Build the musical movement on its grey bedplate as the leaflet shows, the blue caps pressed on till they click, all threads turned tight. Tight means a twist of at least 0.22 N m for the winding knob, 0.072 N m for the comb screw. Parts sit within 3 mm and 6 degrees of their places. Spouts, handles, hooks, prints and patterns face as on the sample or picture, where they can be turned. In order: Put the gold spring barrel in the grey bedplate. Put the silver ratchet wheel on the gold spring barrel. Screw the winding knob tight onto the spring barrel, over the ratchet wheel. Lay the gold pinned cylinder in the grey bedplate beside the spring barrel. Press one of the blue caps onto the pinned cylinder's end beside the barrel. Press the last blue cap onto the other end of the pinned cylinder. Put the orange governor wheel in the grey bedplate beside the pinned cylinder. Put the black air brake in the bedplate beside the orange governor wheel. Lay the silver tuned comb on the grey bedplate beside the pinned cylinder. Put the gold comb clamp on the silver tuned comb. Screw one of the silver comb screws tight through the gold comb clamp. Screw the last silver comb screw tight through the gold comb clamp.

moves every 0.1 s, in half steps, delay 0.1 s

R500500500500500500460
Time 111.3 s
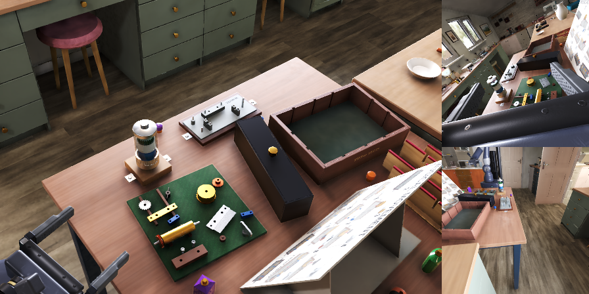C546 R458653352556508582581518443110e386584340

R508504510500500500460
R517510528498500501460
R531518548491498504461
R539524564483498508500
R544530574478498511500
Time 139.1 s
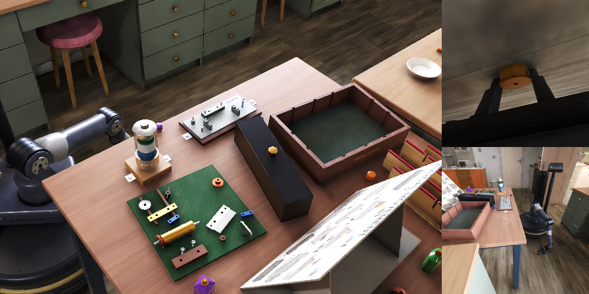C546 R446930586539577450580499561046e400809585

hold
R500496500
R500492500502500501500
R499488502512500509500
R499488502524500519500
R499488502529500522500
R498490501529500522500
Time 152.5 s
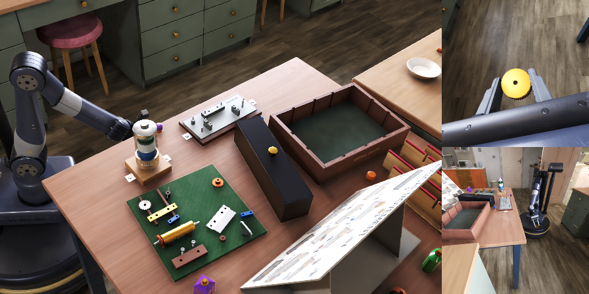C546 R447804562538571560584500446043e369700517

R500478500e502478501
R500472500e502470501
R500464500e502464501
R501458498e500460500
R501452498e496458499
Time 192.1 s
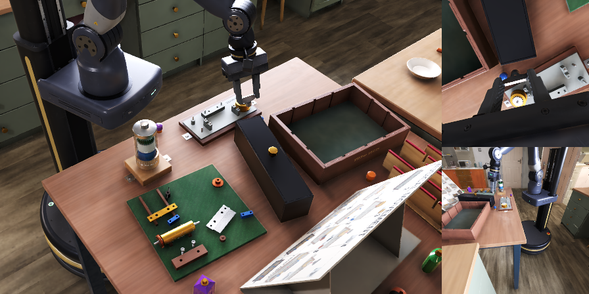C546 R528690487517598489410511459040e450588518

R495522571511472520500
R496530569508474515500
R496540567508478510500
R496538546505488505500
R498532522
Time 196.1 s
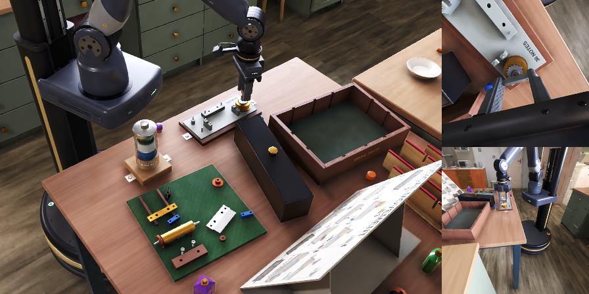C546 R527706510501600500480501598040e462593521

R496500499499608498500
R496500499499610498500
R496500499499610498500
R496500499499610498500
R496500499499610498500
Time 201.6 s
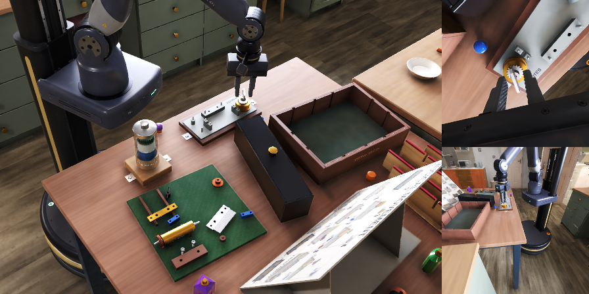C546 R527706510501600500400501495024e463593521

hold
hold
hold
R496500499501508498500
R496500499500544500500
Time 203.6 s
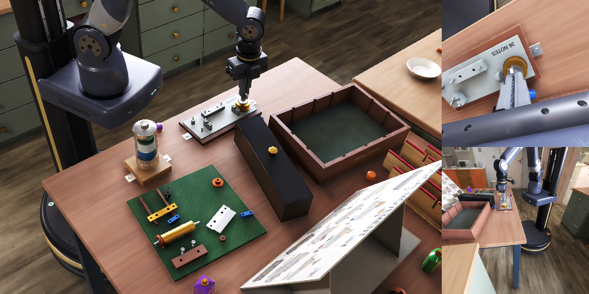C546 R527706510501600500591499543003e463593521

R497498497500602500500
R497498497500604500500
R497498497500602500500
R497498497500604500500
R497498497500604500500
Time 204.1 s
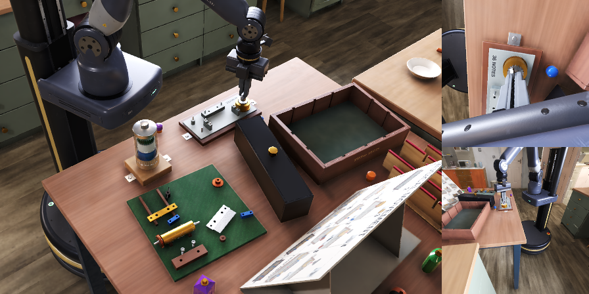C546 R527706510501600500587499450003e462593521

R497498497500602500500
R497498497500602500500
R497498497500598500500
R497498497500564500500
R496498499500532500540
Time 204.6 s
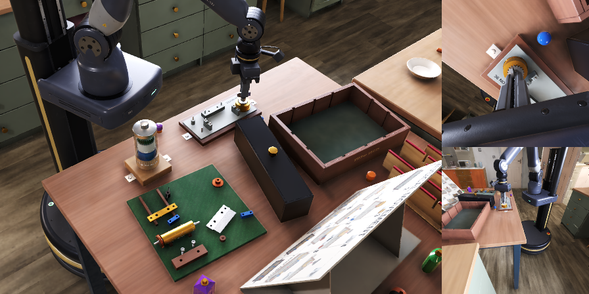C546 R527706510502600500513500401003e462593521

R496498499500512500540
R498498499500502500540
R499498498500500500532
hold
hold
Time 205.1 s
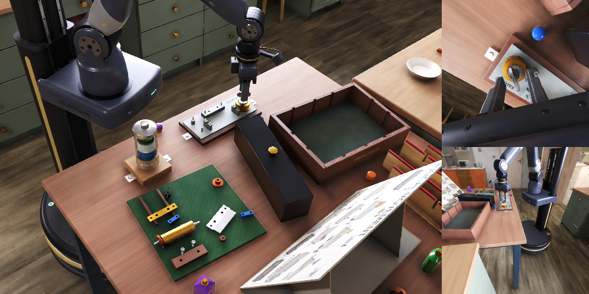C546 R527706509501600500504500400039e462593521

hold
hold
R500500500500498500500
R500500500500486500500
R498500499500470500500
R498500499500442500500
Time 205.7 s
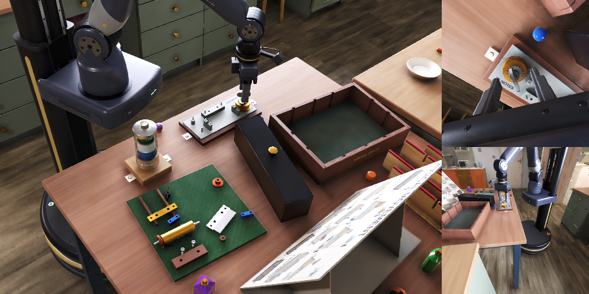C546 R527706509501600500508500400049e463593521

R498500499500414500500
R498500499500400500500
R498498499500398500500
R498498499500400500500
R498498499500400500500
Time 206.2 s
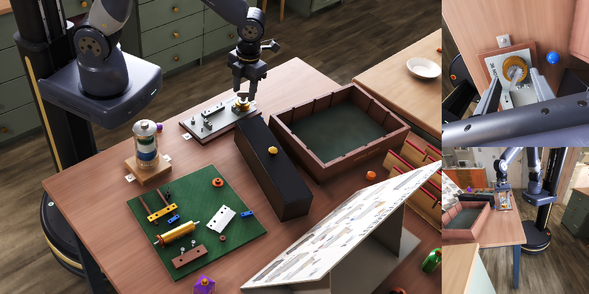C546 R527706509501600500576499435049e463593521

R498500499500400500500
R498500499500398500500
R498500499500400500500
R498498499500398500500
R498498499500398500500
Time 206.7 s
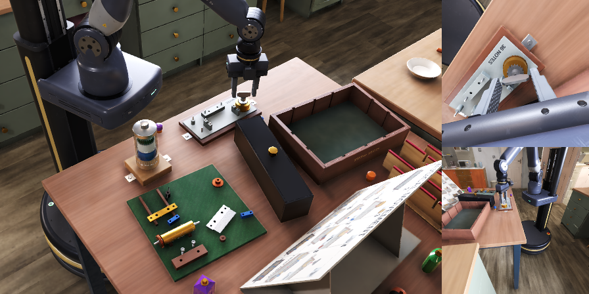C546 R527707510501600499597499524049e463593521

R498498499500400500500
R498498499502398501500
R498500499502398501500
R498500499500400500500
R498500499500398500500
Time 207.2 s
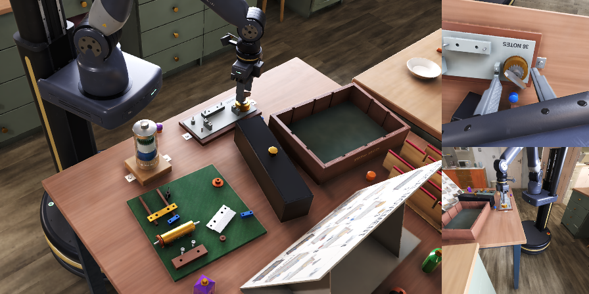C546 R527706510501600500537500593049e463593521

R498498499500398500500
R498498499500398500500
R498498499500400500500
R498500499500400500500
R498500499500400500500
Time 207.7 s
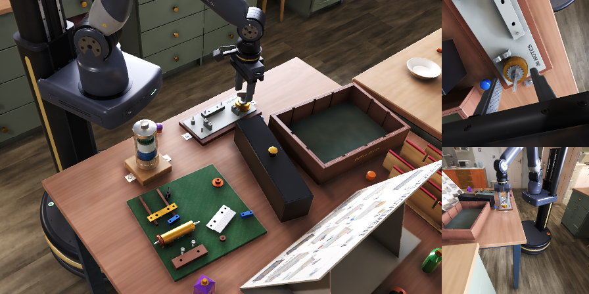C546 R527706510501600500444501583049e463593521

R498498499500398500500
R498498499501398498500
R498498499501406498500
R499500498500440500500
hold
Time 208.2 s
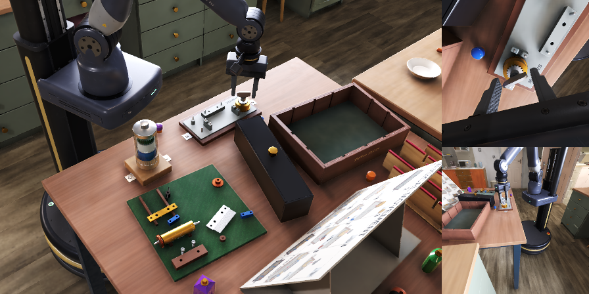C546 R527706510501600500400501505049e462593521

hold
R498498499
R498498499500500500485
hold
hold
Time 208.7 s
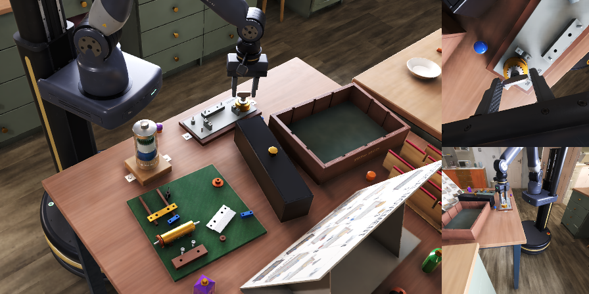C546 R527706509501600500400501495042e463593521

hold
R498500501500508500500
R498500501500544500500
R498500499500582500500
R498498499500598500500
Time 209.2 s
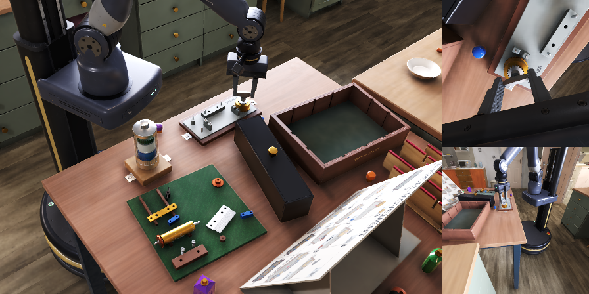C546 R527706509501600500402501518040e463593521

R498498499500602500500
R498498499500602500500
R498498499500604500500
R498498499500604500500
R498498499500602500500
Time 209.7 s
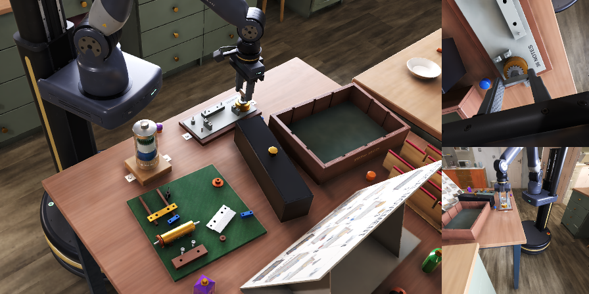C546 R527706510501600500459501591040e463593521

R498498499500602500500
R499498498500604500500
R499498498500602500500
R499498498500604500500
R499498498500602500500
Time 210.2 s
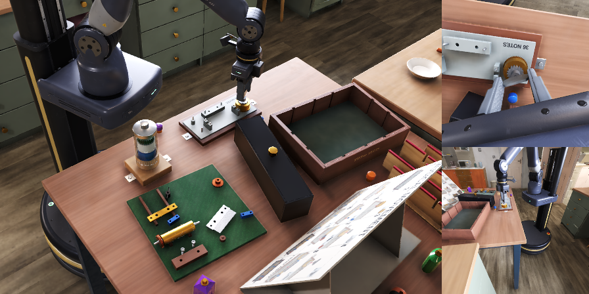C546 R527707510501600500552499586040e463593521

R499498498500604500500
R499498498500602500500
R499498498500604500500
R499498498500602500500
R497498497500602500500
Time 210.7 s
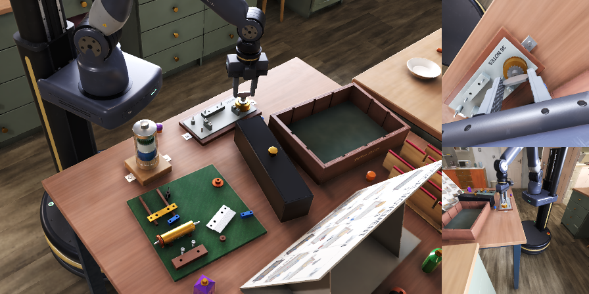C546 R527707510501600500600499505040e463593521

R497498497500602500500
R497498497500602500500
R497498497500604500500
R497498497500604500500
R495498497500604500500
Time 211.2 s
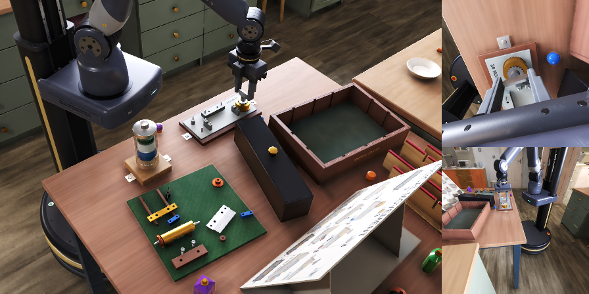C546 R527707510502600500561499420040e463593521

R495498497500596500500
R495498497500566500500
R494498498500530500510
R494498498500512500509
hold
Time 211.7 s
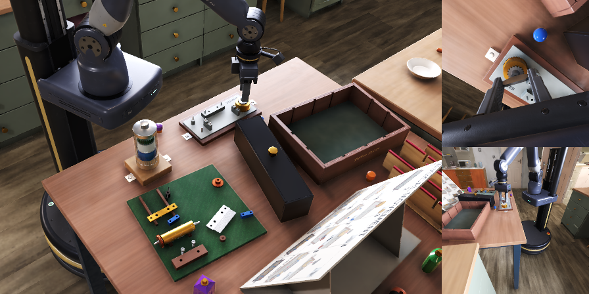C546 R527707510501600500506500400041e463593521

hold
R500498500500496500500
R500500500500486500500
R498500499500470500500
R498500499500442500500
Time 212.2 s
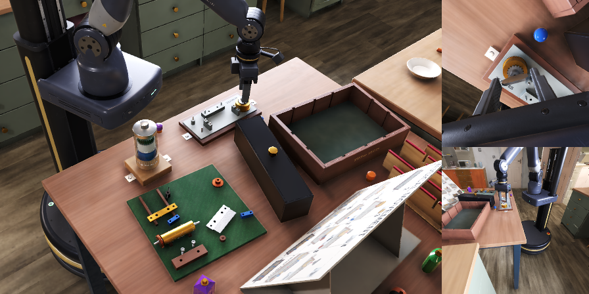C546 R527707510501600500512499401049e463593521

R498500499500414500500
R498500499500402500500
R498498499500400500500
R498498499500398500500
R499498498500398500500
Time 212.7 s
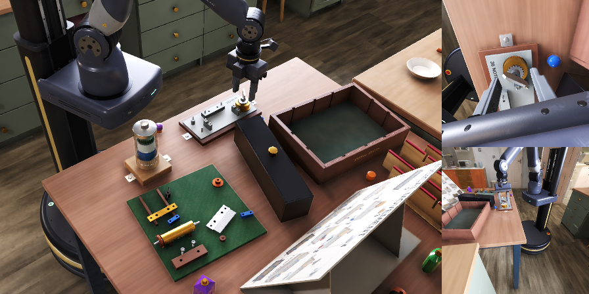C546 R527707510501600499581499442049e463593521

R499498498500400500500
R498500499500398500500
R498500499500400500500
R498498499500398500500
R498498499500398500500
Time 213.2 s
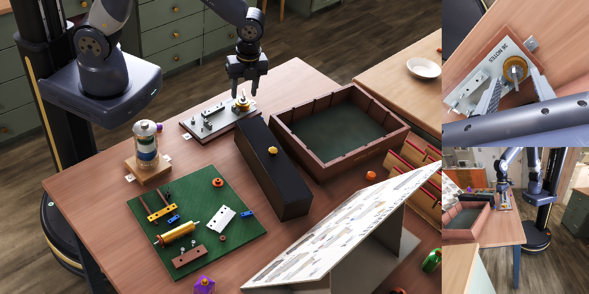C546 R527707510501600499594499533049e463593521

R498498499500398500500
R498500499500400500500
R498500499500400500500
R498498499500400500500
R498498499500400500500
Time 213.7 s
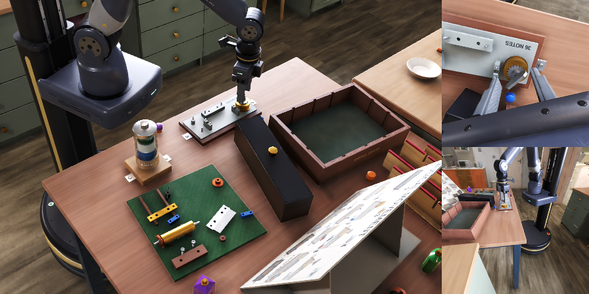C546 R527707510502600500527500596049e463593521

R498498499500398500500
R498500499500398500500
R498500499500398500500
R498498499500400500500
R498498499500398500500
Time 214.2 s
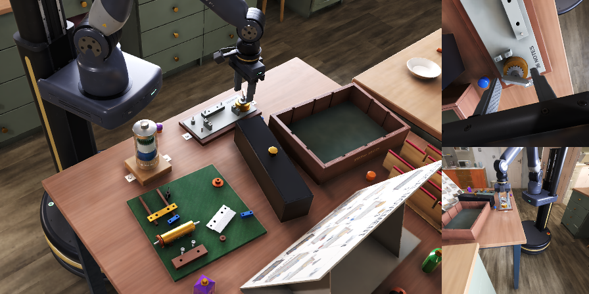C546 R527707510501600500437501578049e463593521

R498498499498398499500
R498500499498400499500
R498500499500406500500
R499500498500442500500
R501498498500478500500
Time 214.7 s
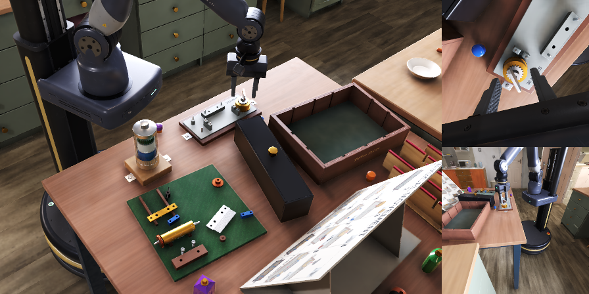C546 R527707510501600500400501499049e463593521

hold
hold
R498500499500502500460
R498500499500500500460
R498498499500500500460
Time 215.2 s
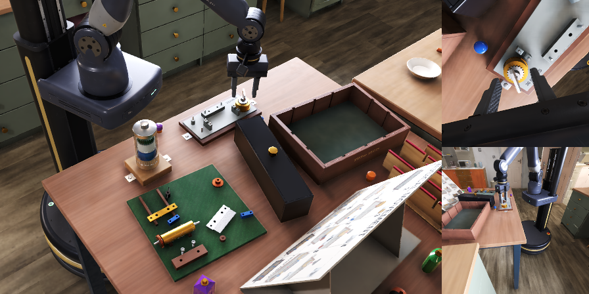C546 R527707509501600499400501496044e463593521

R498498499500500500460
hold
hold
hold
hold
